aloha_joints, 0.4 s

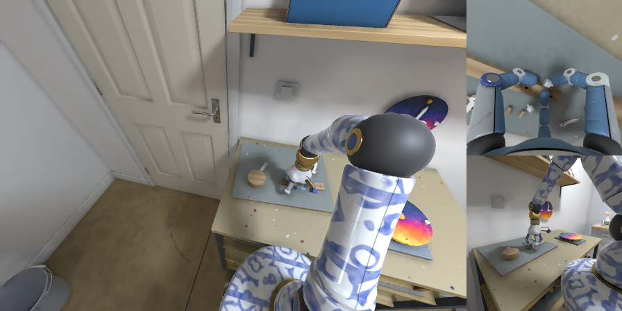R joints 0 27 4 113 -3 39 -86, 479 25 25, 0 0 -100, -3 100 0, 26, tips 0 -21 132, 18 10 132, -18 11 133. Torso joints 522. Base. Camera 17 171 685, 65 17 -74, 25 -97 0
[-0.002, 0.479, 0.069, 1.980, -0.050, 0.686, -1.499, 0.18, 0.000, -0.021, 0.132, 0.018, 0.010, 0.132, -0.018, 0.011, 0.133, 0.522, 0.000, 0.000, 0.000]

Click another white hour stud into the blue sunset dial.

[0.000, 0.464, 0.070, 2.018, -0.052, 0.664, -1.498, 0.18, 0.000, -0.021, 0.132, 0.018, 0.010, 0.132, -0.018, 0.011, 0.133, 0.522, 0.000, 0.000, 0.000]
